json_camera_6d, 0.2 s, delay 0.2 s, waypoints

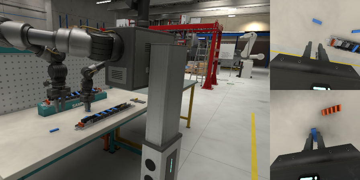R -361 151 1302, -4 97 23, 53 -18 83, 14. L -403 105 917, -4 97 23, 56 -17 81, 22. Base. Camera 476, 4 -97 -23
{"right": {"position": [-0.361, 0.151, 1.302], "rotation": [-0.848, -0.155, 0.507, 0.529, -0.177, 0.830], "gripper": 0.014}, "left": {"position": [-0.403, 0.105, 0.917], "rotation": [-0.831, -0.159, 0.533, 0.555, -0.172, 0.814], "gripper": 0.022}, "base": [0.000, 0.000, 0.000]}

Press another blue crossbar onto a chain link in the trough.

{"right": {"position": [-0.325, 0.100, 1.292], "rotation": [-0.847, -0.156, 0.507, 0.529, -0.177, 0.830], "gripper": 0.000}, "left": {"position": [-0.403, 0.105, 0.917], "rotation": [-0.827, -0.167, 0.536, 0.560, -0.172, 0.810], "gripper": 0.022}, "base": [0.000, 0.000, 0.000]}
